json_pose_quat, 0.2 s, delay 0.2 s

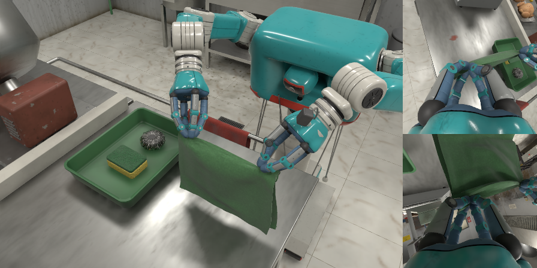R 737 -49 213, 64 46 -62, 26 63 73, 0, tips 0 -8 124, 8 0 125, 0 6 127, -8 0 125. L 737 124 214, 64 -46 -61, 26 -63 73, 0, tips 0 5 124, 9 0 124, 0 -9 124, -5 0 123. Camera 1172 270 672, -63 -42 -65, -55 83 0
{"right": {"position": [0.737, -0.049, 0.213], "rotation": [0.267, 0.258, 0.862, 0.345], "gripper": 0.000, "thumb": [0.000, -0.008, 0.124], "index": [0.008, 0.000, 0.125], "middle": [0.000, 0.006, 0.127], "ring": [-0.008, 0.000, 0.125]}, "left": {"position": [0.737, 0.124, 0.214], "rotation": [0.346, 0.861, 0.258, 0.271], "gripper": 0.000, "thumb": [0.000, 0.005, 0.124], "index": [0.009, 0.000, 0.124], "middle": [0.000, -0.009, 0.124], "ring": [-0.005, 0.000, 0.123]}}

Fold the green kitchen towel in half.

{"right": {"position": [0.737, -0.050, 0.214], "rotation": [0.268, 0.259, 0.862, 0.345], "thumb": [0.000, 0.016, 0.107], "index": [-0.027, 0.000, 0.095], "middle": [0.000, -0.033, 0.095], "ring": [0.028, 0.000, 0.096]}, "left": {"position": [0.738, 0.127, 0.214], "rotation": [0.345, 0.860, 0.260, 0.272], "thumb": [0.000, -0.019, 0.106], "index": [-0.023, 0.000, 0.097], "middle": [0.000, 0.024, 0.097], "ring": [0.024, 0.000, 0.098]}}
